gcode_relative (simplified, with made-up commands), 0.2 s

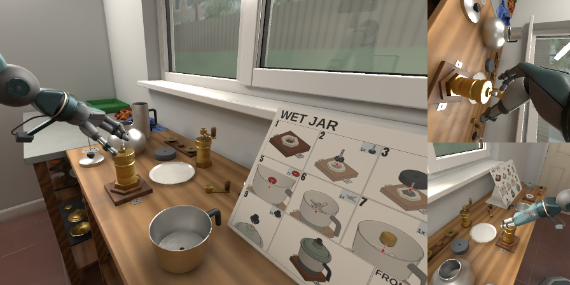R 559 75 941, 56 -41 -72, 60 80 0, 77, tips 15 -6 125, 21 102 126, 5 70 119. Base. Camera 398 -480 1152, 62 70 -36, 75 -66 2

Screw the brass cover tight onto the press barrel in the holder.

G91 G1 X0.0 Y0.0 Z0.0 A0.0 B0.0 C0.0 S96.0
M100 (thumb) 0.0 -1.2 -0.1
M100 (index) 0.9 0.6 -0.3
M100 (middle) 0.5 7.0 -0.5
